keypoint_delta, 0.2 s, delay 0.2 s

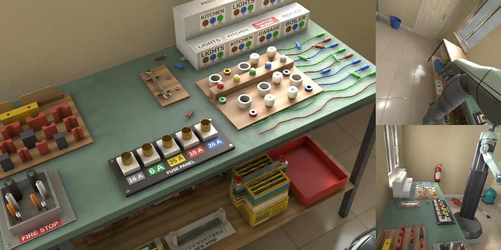R -58 668 123, 0 100 0, -100 0 4, 115, tips 19 -13 148, 27 125 149, 5 126 150, -16 126 145. Base. Camera 975, -4 71 70, 100 6 0

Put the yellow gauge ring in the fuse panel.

R499500501501500500501500500 B523500502
